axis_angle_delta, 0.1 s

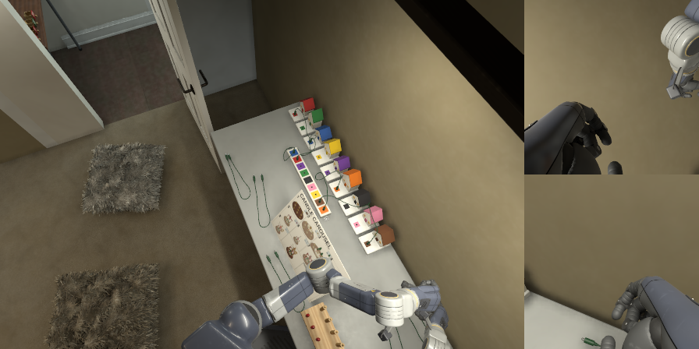R 651 -168 211, 13 44 -89, 96 -27 0, 11, tips 18 28 107, 18 65 108, 6 43 74, -10 40 66, -21 39 59. L 557 -53 553, 56 32 -76, -50 87 0, 12, tips 18 -28 106, 18 -65 107, 7 -44 75, -10 -41 66, -21 -39 59. Base. Camera 132 114 1607, 26 36 -89, 77 -64 -3

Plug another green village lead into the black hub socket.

right position: -0.1 -0.3 -2.0; gripper: 1.2; thumb: 0.0 -0.1 0.0; index: 0.0 0.0 0.0; middle: 0.0 0.0 0.0; ring: 0.0 0.0 0.0; little: 0.0 0.0 0.0
left position: 0.0 0.0 0.0; gripper: 1.2; thumb: 0.0 0.1 0.0; index: 0.0 0.0 0.0; middle: 0.0 0.0 -0.1; ring: 0.0 0.0 0.0; little: 0.0 0.0 0.0
base: 0.0 0.0 0.0
